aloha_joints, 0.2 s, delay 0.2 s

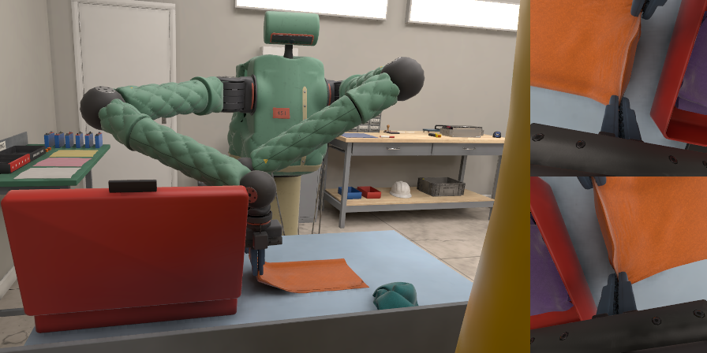R joints 86 49 -106 103 -92 72 54, 749 -251 62, -7 5 -100, 1 100 5, 3. L joints 100 -4 -121 99 83 -62 105, 622 -249 63, 19 5 -98, -1 -100 -5, 4. Torso joints 756. Base. Camera 1623 -450 504, -95 23 -22, 22 97 4
[1.746, -0.078, -2.112, 1.732, 1.456, -1.086, 1.827, 0.03, 1.509, 0.855, -1.847, 1.797, -1.611, 1.260, 0.951, 0.03, 0.756, 0.000, 0.000, 0.000]

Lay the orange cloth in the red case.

[1.796, -0.110, -2.082, 1.711, 1.467, -1.109, 1.828, 0.01, 1.562, 0.906, -1.841, 1.829, -1.642, 1.261, 0.945, 0.01, 0.754, 0.000, 0.000, 0.000]
